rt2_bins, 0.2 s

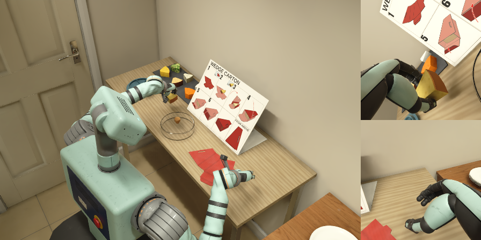R 524 -131 108, 48 57 -67, 70 -71 -11, 40, tips 13 13 104, 18 66 105, 4 65 105. L 639 457 112, 16 27 -95, -98 -5 -18, 35, tips 13 -14 104, 18 -63 105, 4 -60 105. Base. Camera -286 -695 1249, 49 57 -66, 75 -66 -2

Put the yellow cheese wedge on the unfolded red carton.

0 128 128 128 128 128 128 129 128 128 128 128 128 128 128 128 128 119 91 128 128 128 98 192 128 128 128 128 128 128 128 128 128 128 128 128
